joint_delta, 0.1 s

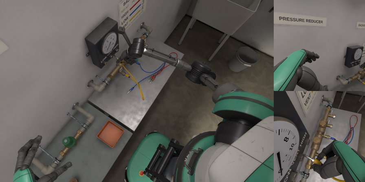R joints 46 39 -33 96 36 -100 132, 574 -261 289, 47 43 -77, -1 -87 -49, 0, tips 20 36 124, 18 56 125, 7 45 63, -10 43 56, -22 42 51. L joints 15 54 13 121 89 -59 26, 458 224 488, 21 -73 -65, -91 9 -40, 96, tips 15 12 123, 21 -106 124, 4 -106 125, -13 -107 122, -28 -104 102. Torso joints 406. Base. Camera 273 119 990, 17 -37 -91, -83 -55 7

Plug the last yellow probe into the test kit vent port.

R525480494471509446509501t503524490i501479490m500500500r499500500l500500500 L500500500498501500498500 B500500500
